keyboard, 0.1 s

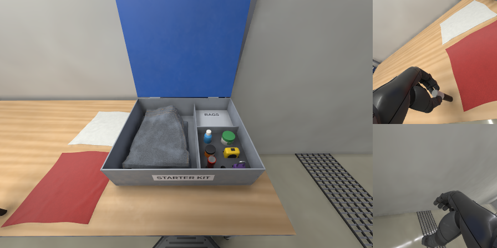R 528 194 273, 20 95 24, 62 -31 72, 78, tips 15 0 124, 21 93 126, 4 93 125, -13 93 122, -27 92 108. L -638 433 99, 0 100 -1, 27 0 -96, 11, tips 16 -35 124, 21 -61 125, 4 -60 126, -13 -55 122, -28 -57 109. Base. Head 0 38. Camera 526, 0 69 73, 100 0 0

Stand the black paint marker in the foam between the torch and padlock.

L> d1 r10 x11
